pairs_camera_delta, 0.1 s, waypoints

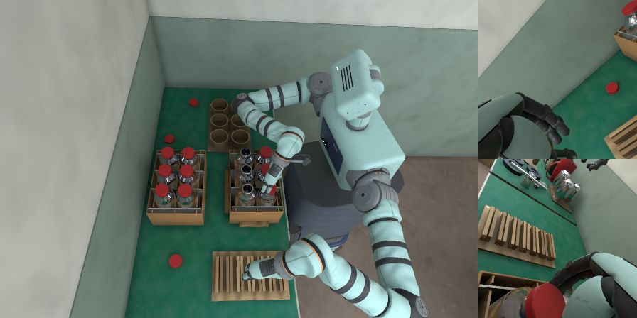R 111 104 991, -7 54 84, -60 66 -47, 41, tips 12 10 104, 20 63 105, 6 63 105. L 48 305 729, -6 54 84, 98 -13 16, 16, tips 12 -26 105, 20 -54 105, 5 -54 106. Base. Camera 1086, 6 -54 -84

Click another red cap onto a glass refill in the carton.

R: position x=+0 y=+3 z=+6 rotation rx=-0.5 ry=+0.9 rz=-0.2 grip=-15 thumb thumb_x=+3 thumb_y=+33 thumb_z=-9 index index_x=-2 index_y=-18 index_z=-4 middle middle_x=-1 middle_y=-17 middle_z=-6 | L: position x=+0 y=+0 z=+0 grip=-1 thumb thumb_x=+0 thumb_y=+0 thumb_z=+0 index index_x=+0 index_y=+0 index_z=+0 middle middle_x=+0 middle_y=+0 middle_z=+0 | base forward=+0 left=+0 turn_left=+0.0
